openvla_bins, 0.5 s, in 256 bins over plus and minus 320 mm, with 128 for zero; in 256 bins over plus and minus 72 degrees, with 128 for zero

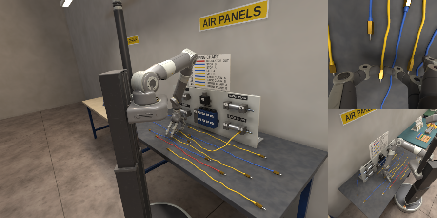R 129 193 1527, 11 95 30, -77 27 -57, 5, tips 0 -17 158, 30 110 169, 0 12 161, -30 115 165. Base. Camera 701, -10 -95 -31

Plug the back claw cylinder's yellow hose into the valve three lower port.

151 109 112 131 182 132 0 128 129 128 128 127 128 128 126 127 128 125 130 128 128 128
